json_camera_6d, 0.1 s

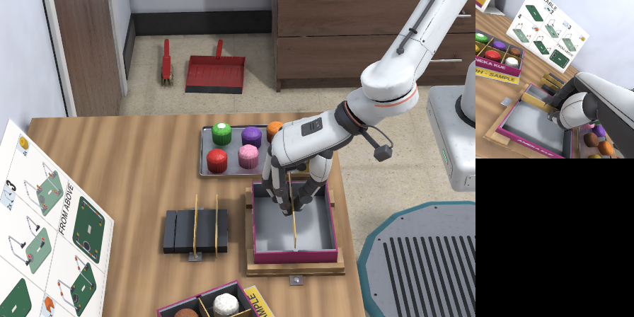R 103 82 1407, -8 77 63, -100 -7 -3, 0, tips 21 58 176, 34 75 179, 9 76 178, -15 61 79, -31 59 72. Camera 1051, -2 -76 -64
{"arm": {"position": [0.103, 0.082, 1.407], "rotation": [-0.021, 0.632, -0.775, -0.997, -0.073, -0.032], "gripper": 0.000, "thumb": [0.021, 0.058, 0.176], "index": [0.034, 0.075, 0.179], "middle": [0.009, 0.076, 0.178], "ring": [-0.015, 0.061, 0.079], "little": [-0.031, 0.059, 0.072]}}

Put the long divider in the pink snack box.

{"arm": {"position": [0.103, 0.091, 1.415], "rotation": [-0.022, 0.598, -0.801, -0.996, -0.078, -0.032], "gripper": 0.000, "thumb": [0.024, 0.083, 0.167], "index": [0.031, 0.062, 0.174], "middle": [0.008, 0.064, 0.171], "ring": [-0.015, 0.061, 0.079], "little": [-0.030, 0.059, 0.072]}}
